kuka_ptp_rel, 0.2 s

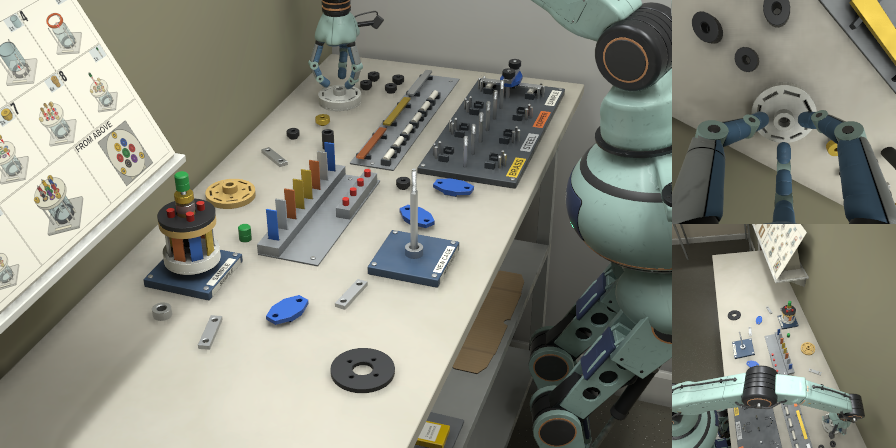R joints 31 52 61 5 61 -118, 541 -339 54, 1 0 -100, 10 100 0, 39, tips 0 -28 146, 24 13 147, -24 14 146. Torso joints 279. Base. Camera 232 1722 977, 13 -84 -52, -99 -13 -4

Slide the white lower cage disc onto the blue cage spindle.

PTP_REL {A1 -0.02, A2 0.85, A3 0.43, A4 0.07, A5 -1.30, A6 -0.10}
GRIP(37.2)
SET_thumb({thumb_x 0.0, thumb_y 2.0, thumb_z 0.0})
SET_index({index_x -1.7, index_y -0.9, index_z -0.3})
SET_middle({middle_x 1.6, middle_y -1.1, middle_z 0.1})
